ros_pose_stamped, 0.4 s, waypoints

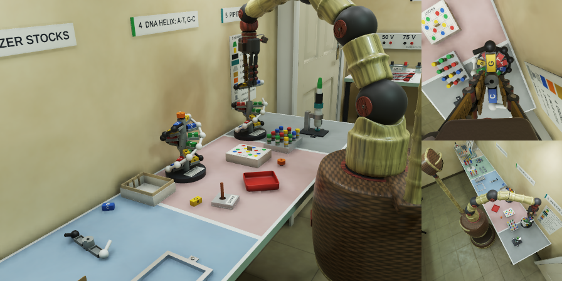R 475 -570 259, 1 1 -100, 71 -70 0, 28. Base. Camera 231 1060 603, 24 -90 -35, -97 -24 -5
pose: {position: {x: 0.4749, y: -0.5698, z: 0.2587}, orientation: {x: -0.922, y: -0.387, z: -0.006, w: 0.002}}
gripper: {position: 0.0275}
base: {forward: 0.0000, left: 0.0000, turn_left: 0.000}

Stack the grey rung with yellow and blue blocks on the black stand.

pose: {position: {x: 0.4752, y: -0.5702, z: 0.2459}, orientation: {x: -0.922, y: -0.387, z: -0.006, w: 0.001}}
gripper: {position: 0.0179}
